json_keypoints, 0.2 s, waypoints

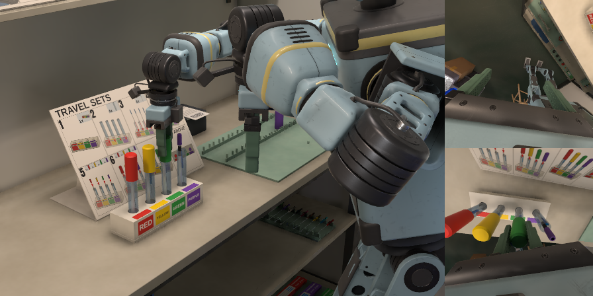R 496 -125 184, -1 0 -100, -23 -97 0, 29. L 280 324 382, 0 0 -100, 0 -100 0, 110. Base. Camera 280 1299 807, 5 -92 -40, -100 -5 1
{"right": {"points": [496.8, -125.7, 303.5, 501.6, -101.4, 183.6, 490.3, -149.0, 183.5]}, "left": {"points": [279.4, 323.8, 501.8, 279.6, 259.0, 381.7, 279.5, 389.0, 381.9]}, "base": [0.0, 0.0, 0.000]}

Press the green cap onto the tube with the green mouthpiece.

{"right": {"points": [497.0, -125.8, 304.0, 498.3, -115.5, 184.0, 493.6, -134.9, 184.0]}, "left": {"points": [279.9, 323.8, 501.1, 279.9, 259.0, 381.0, 279.9, 389.0, 381.2]}}
